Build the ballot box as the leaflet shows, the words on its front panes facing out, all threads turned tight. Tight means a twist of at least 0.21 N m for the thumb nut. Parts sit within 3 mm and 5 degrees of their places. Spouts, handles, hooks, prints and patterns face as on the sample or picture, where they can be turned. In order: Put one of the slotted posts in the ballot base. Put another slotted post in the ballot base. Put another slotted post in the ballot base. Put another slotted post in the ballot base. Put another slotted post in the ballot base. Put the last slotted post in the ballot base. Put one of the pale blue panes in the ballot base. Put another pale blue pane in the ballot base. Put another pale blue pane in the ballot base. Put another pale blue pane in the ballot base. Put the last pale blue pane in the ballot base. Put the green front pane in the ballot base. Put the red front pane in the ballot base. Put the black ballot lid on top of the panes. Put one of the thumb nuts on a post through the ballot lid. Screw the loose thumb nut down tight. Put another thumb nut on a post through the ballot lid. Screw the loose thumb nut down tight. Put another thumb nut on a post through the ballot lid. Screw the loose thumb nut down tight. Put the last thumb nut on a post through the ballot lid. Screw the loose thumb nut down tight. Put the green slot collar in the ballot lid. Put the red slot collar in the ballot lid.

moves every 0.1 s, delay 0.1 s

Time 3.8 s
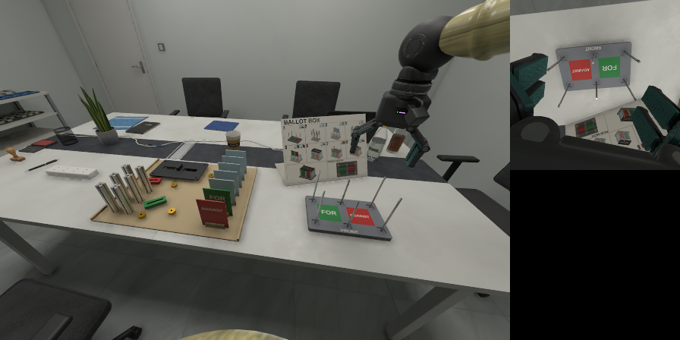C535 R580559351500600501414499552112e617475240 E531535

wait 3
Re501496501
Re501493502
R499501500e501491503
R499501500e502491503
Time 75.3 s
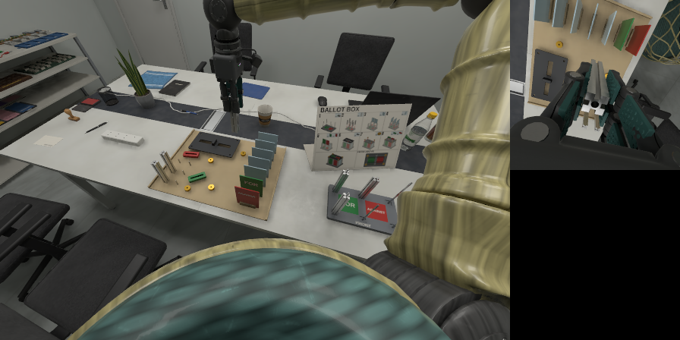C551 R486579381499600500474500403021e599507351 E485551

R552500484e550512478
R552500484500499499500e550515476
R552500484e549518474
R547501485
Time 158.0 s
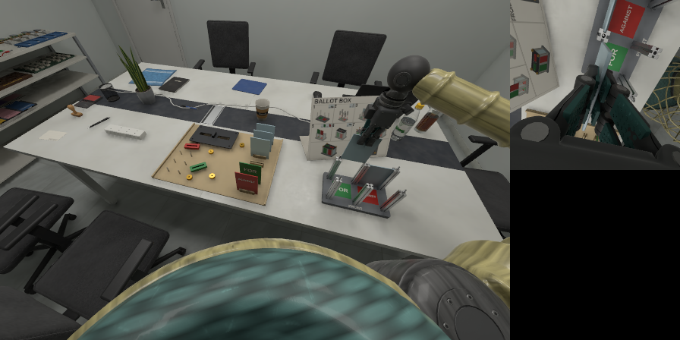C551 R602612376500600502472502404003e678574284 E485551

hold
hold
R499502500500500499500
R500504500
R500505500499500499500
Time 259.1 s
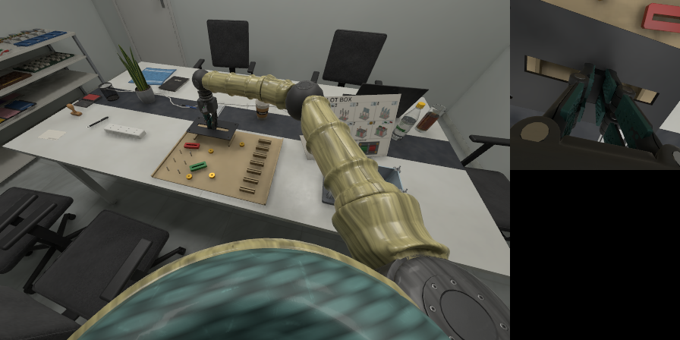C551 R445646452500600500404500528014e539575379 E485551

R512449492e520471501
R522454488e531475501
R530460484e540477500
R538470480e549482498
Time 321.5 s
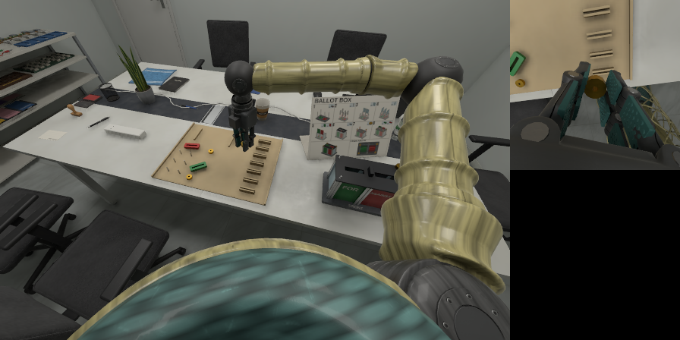C551 R497616377500600501580500440024e616557362 E485551

R553500493500483499500e550507470
R552499494499483500500e547509468
R551499494499482500500e544509466
R549500494500482499500e542508465
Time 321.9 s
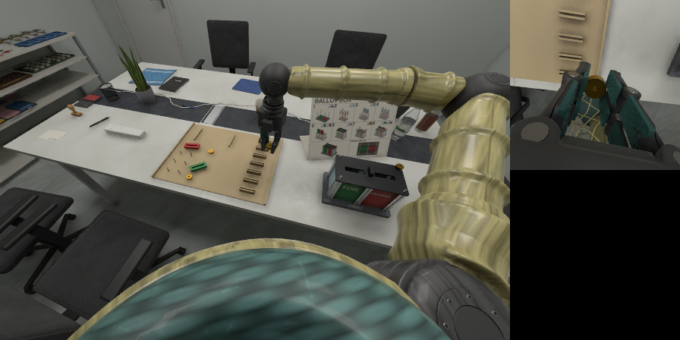C551 R520616374500600500593500464024e637561348 E485551

R545500493500483499500e537507466
R541499492500483499500e533508467
R539499491500484499500
R539500490500486500500
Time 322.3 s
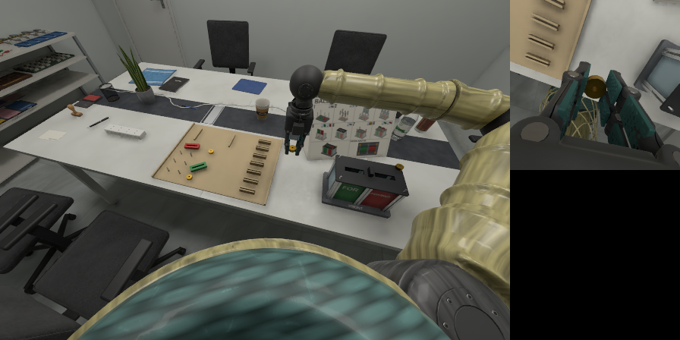C551 R539616371501600501599500489024e653564332 E485551

R542499487500486500500
R546499484499485500500
R548499481499484500500
R547500479500483499500
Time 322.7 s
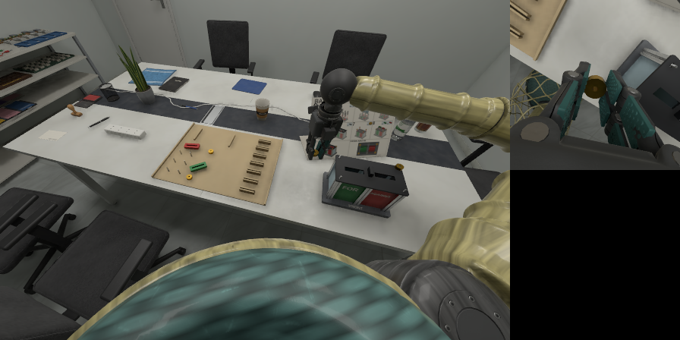C551 R560616364500600501599500512024e667568311 E485551

R544500479500483499500
R541500480500484499500
R534504484499488500500
R524509488499492500500
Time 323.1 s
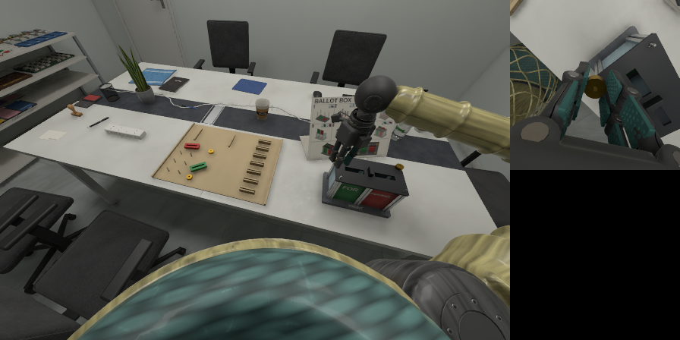C551 R577617355500600501594500534024e676574289 E485551

R513512494
R505512498
R500507499
hold
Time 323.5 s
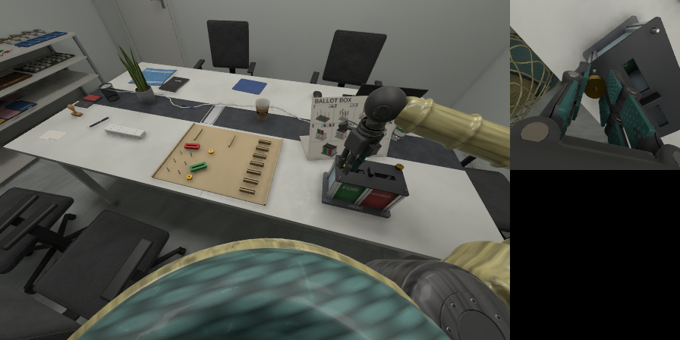C551 R581622353500600500593500537024e678576283 E485551

hold
R500499500
R500500500
R499504500
R499508500
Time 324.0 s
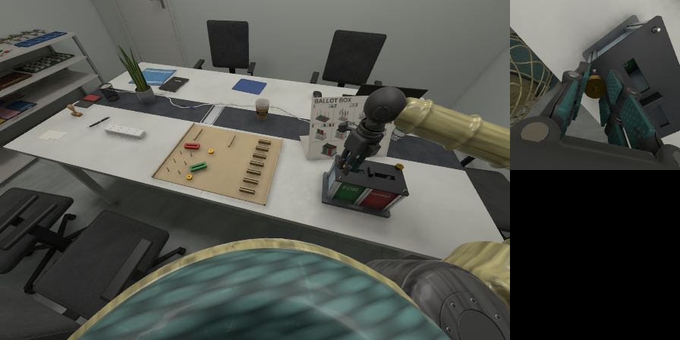C551 R581622354500600501593500537024e678576283 E485551

R499514500501499500500
R499517499
R500516499
R500513499
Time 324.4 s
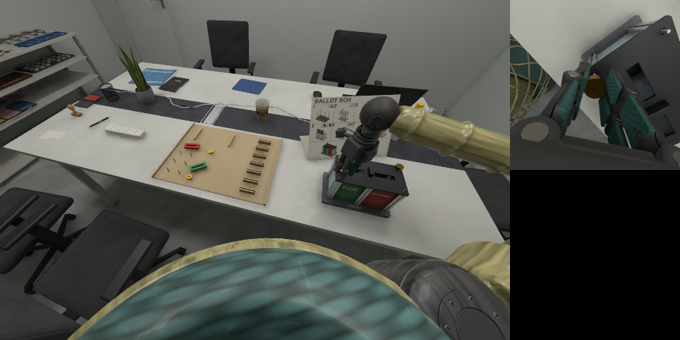C551 R581629353500600501593499538024e678576283 E485551

R499509500
R499507500
hold
hold
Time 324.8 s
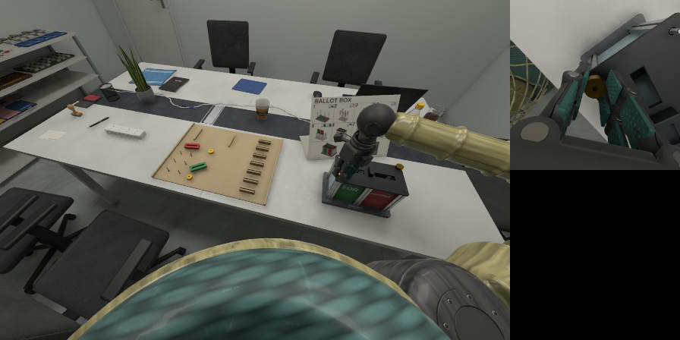C551 R581633354500600501593499538024e678576282 E485551

hold
R499500499
hold
hold
hold
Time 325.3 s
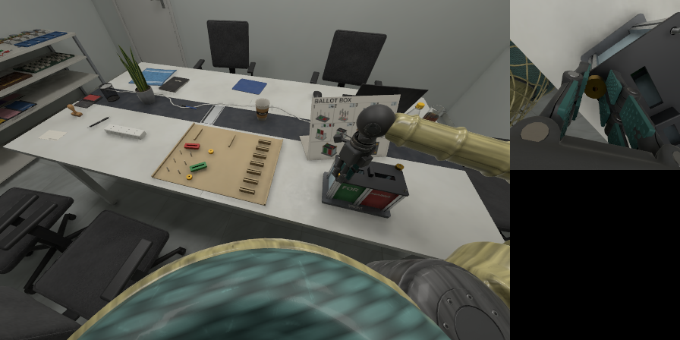C551 R581633353500600501593499538024e678576282 E485551

R499501500
R499503500
R499503500
R499503499500502500500
R499502499500512500500
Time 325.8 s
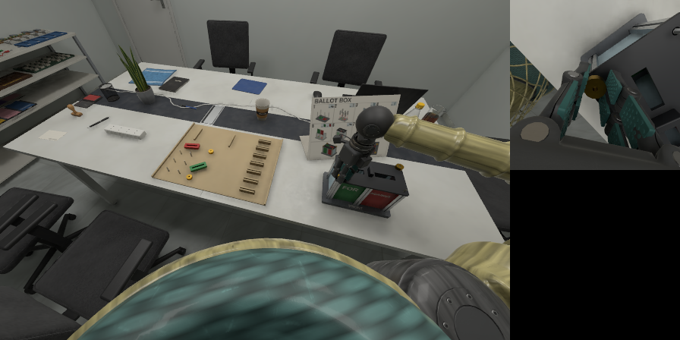C551 R581634354500600501593499538024e678576283 E485551

R499502499500525500500
R499502499500538500500
R499502499500547500500
R499502499500551500500
